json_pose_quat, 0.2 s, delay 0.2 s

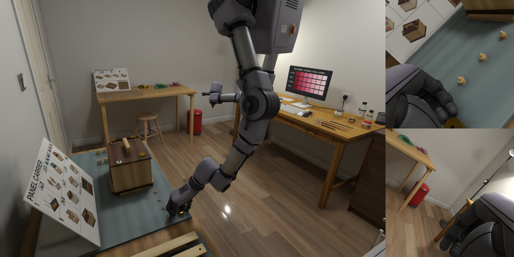R 463 -328 231, 17 -27 -95, 57 -76 32, 12, tips 15 34 124, 22 60 125, 5 61 126, -11 40 66, -27 38 60. L 66 412 26, 0 0 -100, -60 -80 0, 36, tips 16 -21 124, 23 -72 125, 5 -72 125, -11 -40 66, -27 -38 59. Base. Camera -397 884 669, 60 -70 -39, -75 -66 2
{"right": {"position": [0.463, -0.328, 0.231], "rotation": [0.157, 0.936, 0.312, 0.041], "gripper": 0.012, "thumb": [0.015, 0.034, 0.124], "index": [0.022, 0.060, 0.125], "middle": [0.005, 0.061, 0.126], "ring": [-0.011, 0.040, 0.066], "little": [-0.027, 0.038, 0.060]}, "left": {"position": [0.066, 0.412, 0.026], "rotation": [0.002, 0.949, -0.315, -0.001], "gripper": 0.036, "thumb": [0.016, -0.021, 0.124], "index": [0.023, -0.072, 0.125], "middle": [0.005, -0.072, 0.125], "ring": [-0.011, -0.040, 0.066], "little": [-0.027, -0.038, 0.059]}, "base": [0.000, 0.000, 0.000]}

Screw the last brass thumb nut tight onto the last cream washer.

{"right": {"thumb": [0.015, 0.033, 0.124], "middle": [0.005, 0.060, 0.126]}, "left": {"position": [0.066, 0.412, 0.027], "gripper": 0.025, "thumb": [0.015, -0.027, 0.124], "index": [0.023, -0.066, 0.125], "middle": [0.005, -0.066, 0.125]}}
